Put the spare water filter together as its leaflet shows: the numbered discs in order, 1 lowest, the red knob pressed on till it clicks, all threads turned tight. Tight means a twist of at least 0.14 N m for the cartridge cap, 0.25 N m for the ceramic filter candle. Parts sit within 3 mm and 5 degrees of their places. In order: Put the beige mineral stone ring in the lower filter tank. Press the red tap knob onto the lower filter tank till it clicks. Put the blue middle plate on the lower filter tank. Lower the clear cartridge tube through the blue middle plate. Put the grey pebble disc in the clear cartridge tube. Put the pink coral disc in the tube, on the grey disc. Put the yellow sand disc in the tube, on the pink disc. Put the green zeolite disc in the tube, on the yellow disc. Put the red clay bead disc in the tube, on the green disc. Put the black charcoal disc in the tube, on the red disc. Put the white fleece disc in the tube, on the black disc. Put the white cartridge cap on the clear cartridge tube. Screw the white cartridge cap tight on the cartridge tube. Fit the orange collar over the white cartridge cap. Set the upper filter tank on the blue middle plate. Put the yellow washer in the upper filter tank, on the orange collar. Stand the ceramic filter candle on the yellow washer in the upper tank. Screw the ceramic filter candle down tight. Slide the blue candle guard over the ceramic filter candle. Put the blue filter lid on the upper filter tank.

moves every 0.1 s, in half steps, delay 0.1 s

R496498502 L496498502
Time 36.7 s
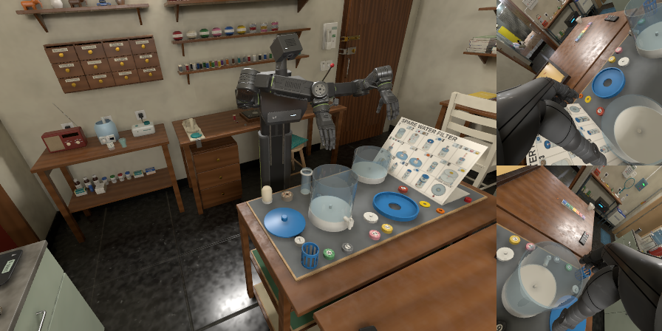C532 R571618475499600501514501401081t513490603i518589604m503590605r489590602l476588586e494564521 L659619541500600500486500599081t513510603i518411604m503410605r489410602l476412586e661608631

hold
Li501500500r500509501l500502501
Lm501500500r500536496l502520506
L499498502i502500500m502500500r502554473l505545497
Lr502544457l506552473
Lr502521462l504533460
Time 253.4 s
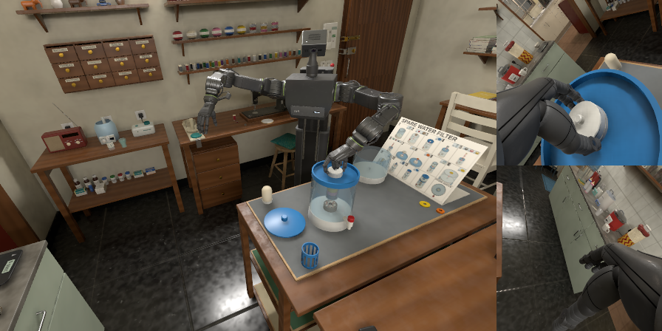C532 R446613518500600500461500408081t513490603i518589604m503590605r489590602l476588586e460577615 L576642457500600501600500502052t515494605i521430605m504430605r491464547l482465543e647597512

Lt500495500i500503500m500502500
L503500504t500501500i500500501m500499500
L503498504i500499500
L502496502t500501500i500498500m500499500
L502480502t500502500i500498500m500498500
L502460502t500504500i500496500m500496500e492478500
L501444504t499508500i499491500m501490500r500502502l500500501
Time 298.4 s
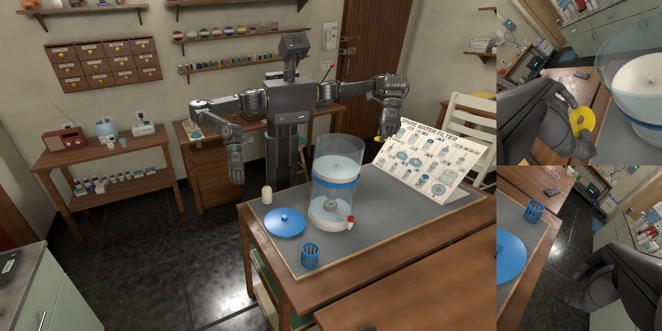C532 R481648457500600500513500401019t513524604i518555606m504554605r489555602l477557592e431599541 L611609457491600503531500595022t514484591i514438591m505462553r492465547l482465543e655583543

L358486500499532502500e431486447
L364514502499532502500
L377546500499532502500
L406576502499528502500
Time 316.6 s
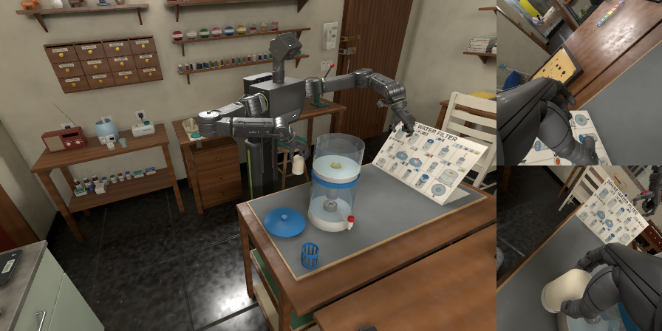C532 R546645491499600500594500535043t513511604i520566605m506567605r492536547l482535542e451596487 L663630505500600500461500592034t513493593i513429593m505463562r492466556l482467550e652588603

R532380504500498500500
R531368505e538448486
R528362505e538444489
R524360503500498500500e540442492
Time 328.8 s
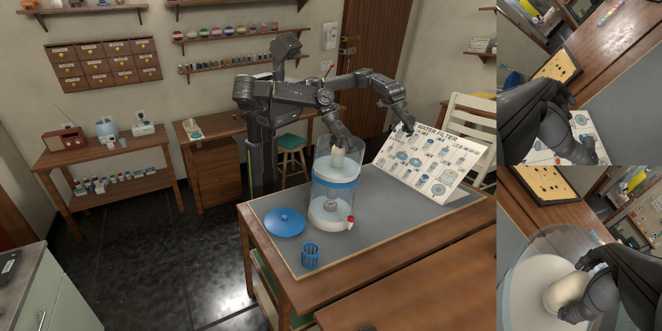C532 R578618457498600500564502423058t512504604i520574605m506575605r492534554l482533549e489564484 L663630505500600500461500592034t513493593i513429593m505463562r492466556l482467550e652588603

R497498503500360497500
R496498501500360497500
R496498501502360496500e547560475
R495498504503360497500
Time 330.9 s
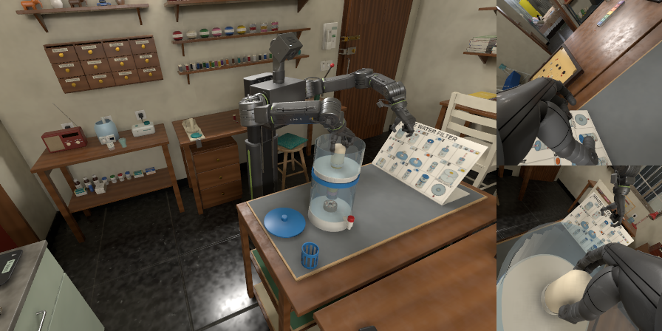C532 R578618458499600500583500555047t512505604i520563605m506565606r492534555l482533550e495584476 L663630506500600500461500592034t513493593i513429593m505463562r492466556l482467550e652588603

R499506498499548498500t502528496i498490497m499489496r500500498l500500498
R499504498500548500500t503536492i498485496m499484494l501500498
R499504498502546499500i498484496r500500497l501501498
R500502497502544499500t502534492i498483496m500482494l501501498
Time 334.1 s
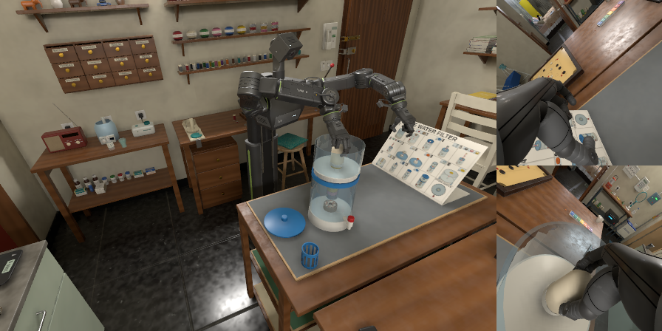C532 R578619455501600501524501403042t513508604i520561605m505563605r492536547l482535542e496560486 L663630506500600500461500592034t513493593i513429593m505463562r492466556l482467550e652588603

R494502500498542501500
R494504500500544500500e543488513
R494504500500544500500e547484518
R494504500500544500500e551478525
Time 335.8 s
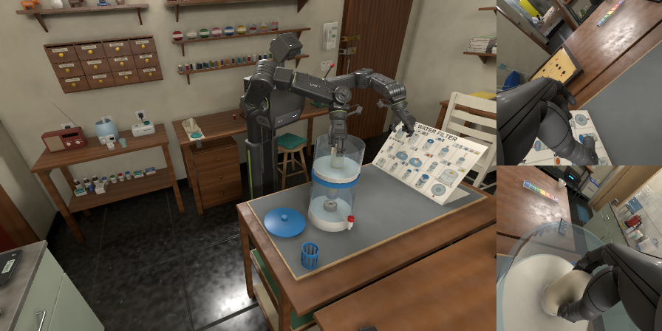C532 R577619455499600501480500402047t514505604i521563606m505565606r492536547l482535542e509553493 L663631505499600500461500592034t513493593i513429593m505463562r492466556l482467550e652588603

R500498506500426500500t499495499i500510499m500509499r500499503l500499503
R500500506500396500500t499497500e408548455
R500498506500376500500t499500500i499507500r500498506l501498505e391574443
R497498503499366498500t500502500r500499503l500499502
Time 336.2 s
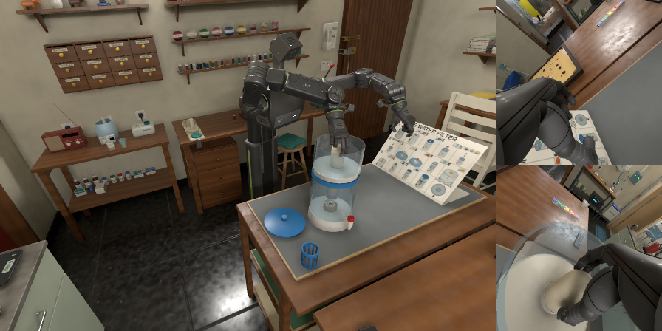C532 R578618456498600501515501401058t513501604i521572605m506572605r492535549l482534544e501555490 L663630506499600500461500592034t513493593i513429593m505463562r492466556l482467550e652588603

R496496501499362498500t500503500
R495496504500362497500r500500502l500500501
R497496505500362497500
R498498504500360497500
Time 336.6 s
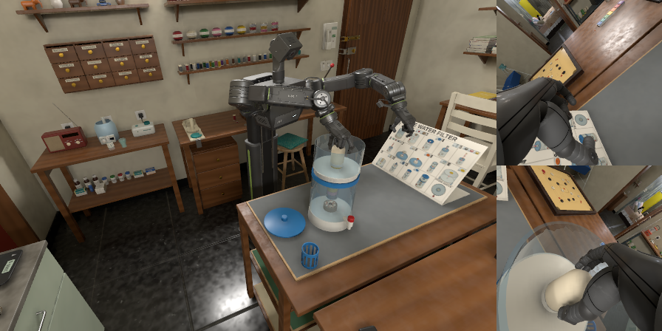C532 R578618456497600500578502437058t512504604i520574606m506574605r492534552l482533547e485568482 L663630505500600500461500592034t513493593i513429593m505463562r492466556l482467550e652588603

R497498503500360497500r500500502l500500501
R497500503502360496500l500500501e547560475
R497500503503358497500l500500501
R497498505503364497500l501500502e593532489
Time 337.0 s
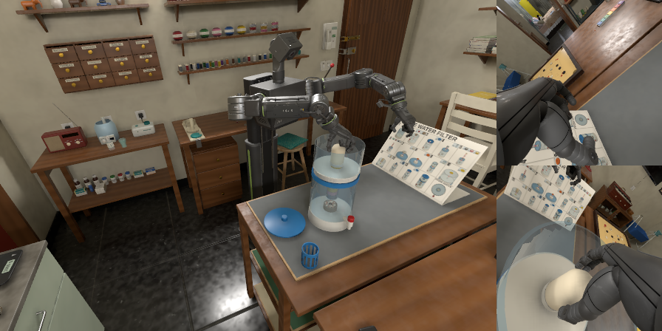C532 R577618457497600499600503508058t512504604i520574606m506574605r492534555l482533548e485579478 L663630505500600500461500592034t513493593i513429593m505463562r492466556l482467550e652588603

R498498507502400496500
R500498506502442496500
R500498506
hold
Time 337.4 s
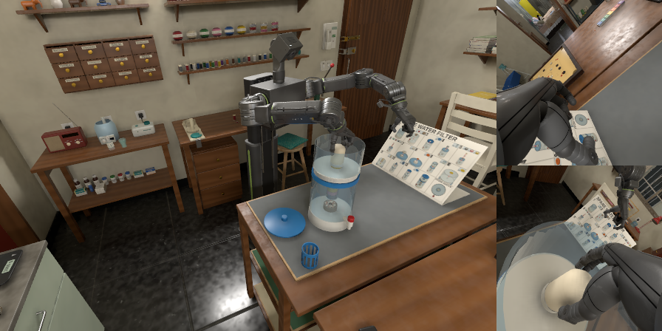C532 R578618457500600499578501563058t512504604i520574606m506574605r492534555l483533550e496583476 L663631505500600500461500592034t513493593i513429593m505463562r492466556l482467550e652588603

hold
hold
R500500503501502502500t500504500i500498500m500497500
R500502503501506502500t500506500i500496500m500495500
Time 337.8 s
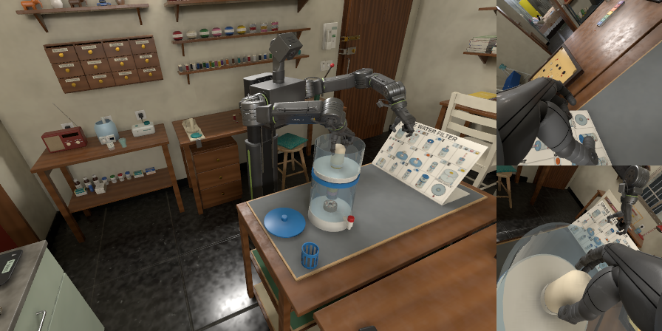C532 R578618457500600499575500566058t512504604i520574606m506574605r492534555l483533550e497583476 L663630506500600500461500592034t513493593i513429593m505463562r492466556l482467550e652588603

R498502504501508502500m500495500
R497500503500512500500t500501500i500496500m500495500
R498500501500516500500i500496500m500495500
R498500501500522500500t501499500i500496499m500495500
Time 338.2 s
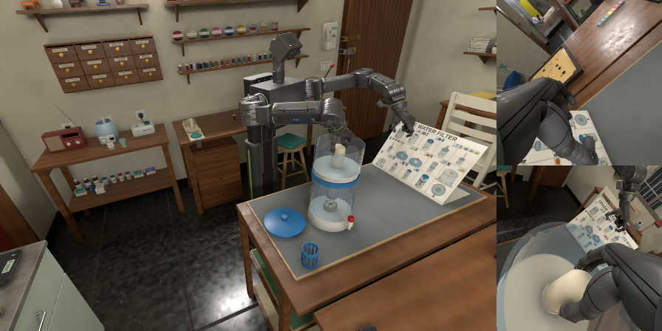C532 R577618457500600500578500562050t512506604i520570606m505568605r492534555l483533550e497583476 L663630505500600500461500592034t513493593i513429593m505463562r492466556l482467550e652588603

R497500500500530500500i500495500m500495500
R498502501499540498500i500495500m500501500
R499504498499546498500i500495500m500501500e469488503
R499504498500548497500t500502500i500499500m500499500
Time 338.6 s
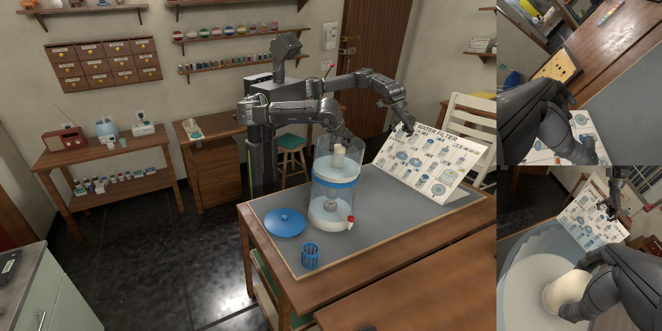C532 R578619457499600500588501548048t513505604i520564605m506567605r492534555l483533550e493583476 L663630506499600500461500592034t513493593i513429593m505463562r492466556l482467550e652588603

R499504498502548499500t500515500i499495499m499493499r500500499l500500499
R500502500502546499500t501527496i499489498m499487497r500500497l500500498
R500500500500544500500t503535492i498483496m499483495
R500500500499542498500l500500498
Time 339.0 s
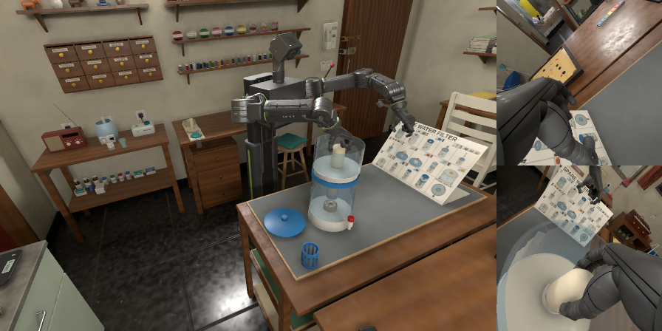C532 R578619457500600501597500523043t513509605i520564605m505565605r492534554l482533549e488581477 L663630506500600500461500592034t513493593i513429593m505463562r492466556l482467550e652588603

R502500499499542498500t502534491i498482495m500482494r500500498l500500498e485480507
R499500498499542498500r500500498
R499500498500542500500i498482496r500500498l500500498
R499500498500542500500t502531492i498484496m500484495r500500498
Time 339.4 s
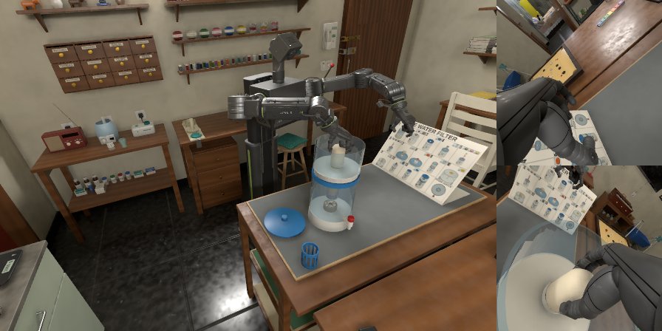C532 R578619457500600500600500500042t513509605i521563605m505565605r492534551l482533547e484578479 L663630506500600500461500592034t513493593i513429593m505463562r492466556l482467550e652588603

R499500498500542500500t502528494i498486497m499486496r499500498l500501498
R499500498499542498500t502526495r499500498e496472511
R499500498499542498500i497487497r500501498l500501498
R499500498499542498500t502530494i497485497m500485496
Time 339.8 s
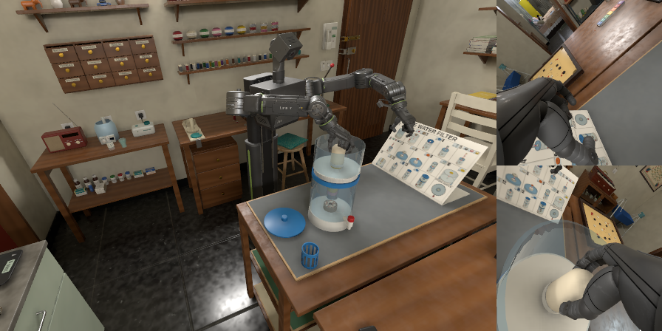C532 R578619456500600500597500477042t513509604i521563605m505564605r491534549l482534545e483574480 L663630506500600500461500592034t513493593i513429593m505463562r492466556l482467550e652588603

R499500498502542499500t501528494i498486497m500486496r500501499
R497500497502544499500t501530494i498485497m500485496l500501499
R497500497500544500500t502534492i498483496m500484495r499501499
R497500497500544500500t502535491m500483495e512486505
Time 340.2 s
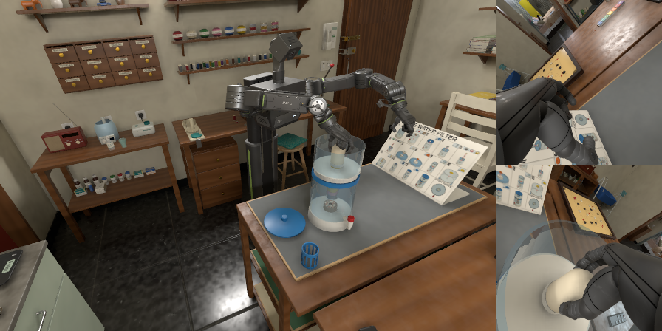C532 R578619456500600501589500455042t513509605i521563605m505564605r492535548l482535543e483570482 L663630506500600500461500592034t513493593i513429593m505463562r492466556l482467550e652588603

R497500497499542498500r500501499
R499500498499542498500t501532492i497485496m499485495
R497500497499542498500t502533492i497484496m499484495
R496500498500542500500t502535491i497483496m499483495
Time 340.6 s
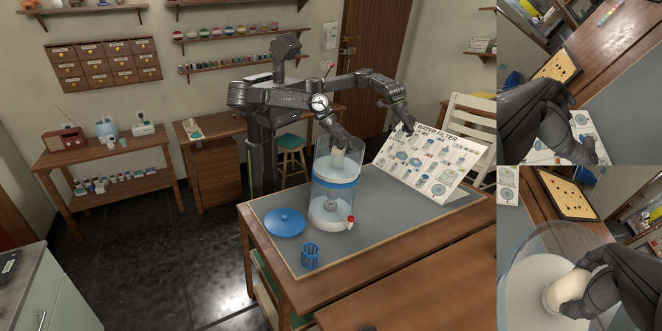C532 R578620456500600500576500435042t513509604i520563605m505564605r492536547l481535543e485567483 L663630506500600500461500592034t513493593i513429593m505463562r492466556l482467550e652588603

R496500498500542500500e523490502
R496500498500544500500t501532492i498485496m500485495e524498498
R496500498499544498500t502533492i498484496m500484495
R496500498499544498500t501530493i498485496m500485495
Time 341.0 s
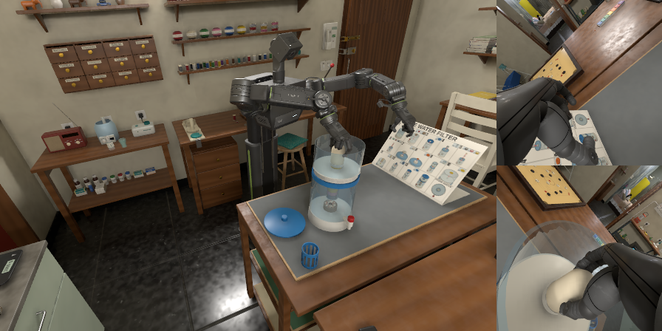C532 R578620455500600501559501419042t513509604i520563605m505564605r492536547l481535543e488565483 L663630506499600500461500592034t513493593i513429593m505463562r492466556l482467550e652588603

R496498498500542500500t502533492i498484496m500484495
R496500498500542500500t502535491i498483496
R496500498500542500500t502532492i498485496m500485495
R496500498500542500500t501530493m500486495e537478513
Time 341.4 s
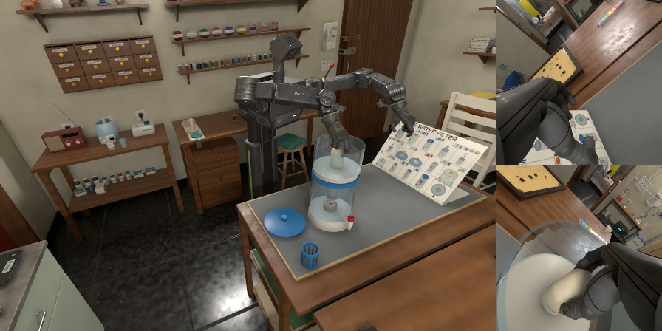C532 R578620455500600501538501408042t512509604i520562605m505564605r492536547l481535543e492564484 L663631506500600500461500592034t513493593i513429593m505463562r492466556l482467550e652588603

R496500498500542500500t502532492m500485495
R494500500500542500500t502535491i498483496m500483495
R494500500498542501500t501528494i498488497m500487496
R494500500498542501500t501526496i498489498m500488497e544480518
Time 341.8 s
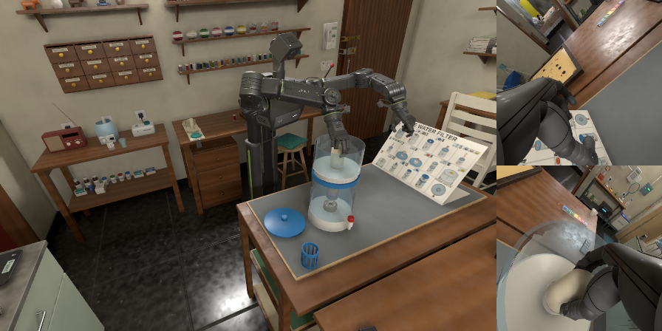C532 R577620455500600501516501401042t512508604i520562605m506564605r492536547l481535543e497561486 L663631506499600500461500592034t513493593i513429593m505463562r492466556l482467550e652588603

R494500500500542500500e548472525
R494500500500542500500t502528494i498487497m499487496e549468529
R493500501500544500500t502531493i498486496m499486495e551468532
R493500501500542500500t502528495i498487497m500487496e550474531
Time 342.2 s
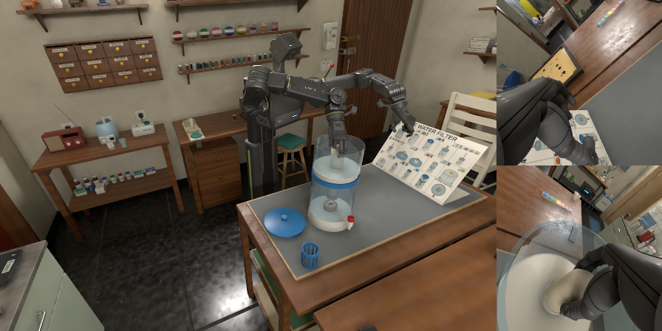C532 R577620455500600501492501400043t512508604i520563605m505564605r492536547l482535543e504557489 L663630506500600500461500592034t513493593i513429593m505463562r492466556l482467550e652588603

R496500501500530500500t502526496i498488498m500488497
R496500501
Rt502529494i498486497m500486496
Rt503532492i498484496m500484495
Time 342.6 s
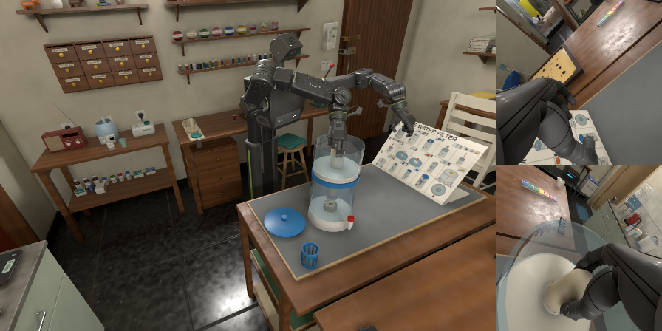C532 R577619455500600501477501403043t512508605i520563605m505564605r492536547l481535543e510554493 L663631506500600500461500592034t513493593i513429593m505463562r492466556l482467550e652588603

Rt503535490i498483495m499483494
Rt503535491
Rt502527495i498487497m500487496
R496494501497500500500t501509499i499496499m501496499
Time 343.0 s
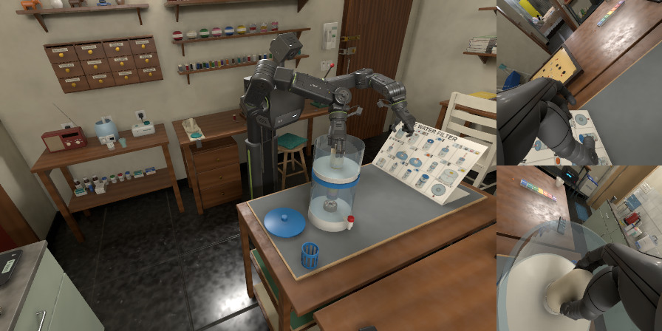C532 R577620455500600501476501403042t512509604i520562605m505564605r492536547l481535543e510553493 L664631506499600500461500592034t513493593i513429593m505463562r492466556l482467550e652588603

R496490501t500499500i500501500m501501500
R496490501497492500500t500499500i500501500m500501500
R497490503500484500500t500499500i500502500m500502500
R497494503500470500500t500499500i500502500m500502500
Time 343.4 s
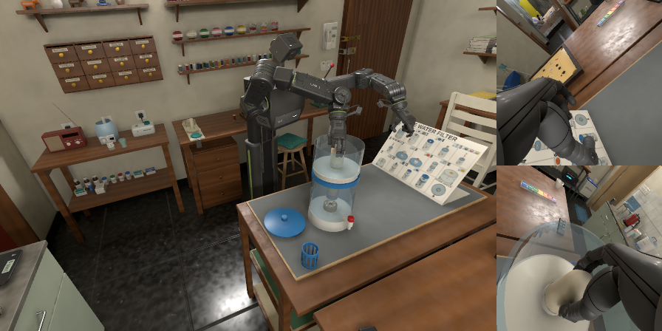C532 R577619455500600500478500402047t512506604i520564605m506566605r492536547l481535543e510553493 L663631506499600500461500592034t513493593i513429593m505463562r492466556l482467550e652588603

R498496504500456500500t500496500i500507500m500506500r500499501l500499501e467500492
R500500503500426500500t500495500i500509500m500508500l501498504e435518474
R501500504500398500500t500498500m500506500r500500504l500499503e407550453
R500498506500376500500t500501500r500499504l501499504
